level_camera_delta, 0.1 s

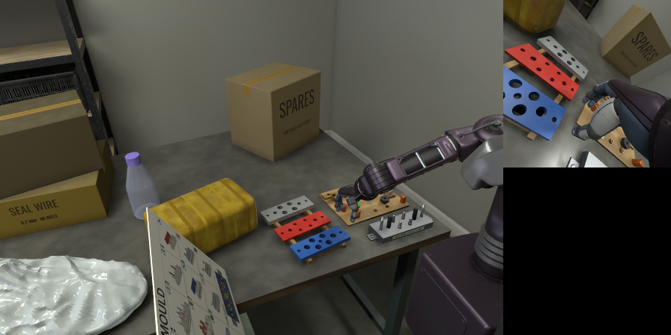R 229 668 815, 0 100 3, -41 -3 91, 44, tips 12 11 105, 20 68 106, 6 68 106, -8 34 55, -18 32 50. Base. Camera 741, -4 52 85, 100 7 0

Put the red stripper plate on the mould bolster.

R467506504499498500507t500497500i500504500m500504500r500500500l500500500 B500500500
